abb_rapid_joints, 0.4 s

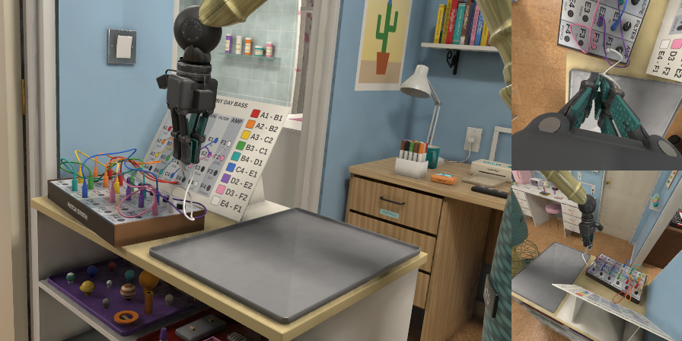R joints 156 11 -1 108 -19 -45 42, 711 -325 1010, 7 -6 -100, -58 -81 1, 6. Torso joints 534. Base. Camera 329 594 1217, 25 -94 -23, -96 -27 8
MoveAbsJ [155.8,11.4,-0.9,107.5,-18.7,-44.7,42.5], vmax, fine, tool0;
g_MoveTo 5.7;
Set_torso [534.4];
Set_base [0.0,0.0,0.0];

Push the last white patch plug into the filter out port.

MoveAbsJ [146.3,-0.9,-1.4,97.1,-26.4,-41.8,79.9], vmax, fine, tool0;
g_MoveTo 0.0;
